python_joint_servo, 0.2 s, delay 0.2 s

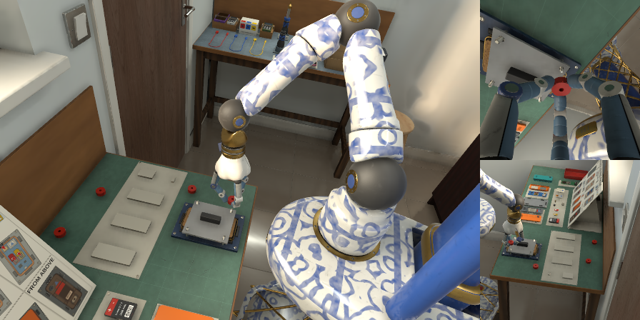R joints 65 47 66 132 -52 49 -151, 356 -26 84, -13 11 -99, -98 -19 11, 21, tips 0 -17 146, 17 10 146, -16 9 146. Torso joints 542. Base. Camera 213 526 737, 18 -72 -66, -93 -35 13
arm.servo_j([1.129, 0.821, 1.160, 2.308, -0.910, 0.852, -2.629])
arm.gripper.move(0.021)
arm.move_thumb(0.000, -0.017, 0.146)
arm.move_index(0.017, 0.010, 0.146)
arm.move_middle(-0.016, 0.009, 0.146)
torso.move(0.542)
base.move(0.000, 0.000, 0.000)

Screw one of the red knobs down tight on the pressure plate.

arm.servo_j([1.074, 0.829, 1.106, 2.311, -0.952, 0.842, -2.589])
arm.gripper.move(0.006)
arm.move_thumb(0.000, -0.009, 0.142)
arm.move_index(0.007, 0.005, 0.141)
arm.move_middle(-0.006, 0.003, 0.141)
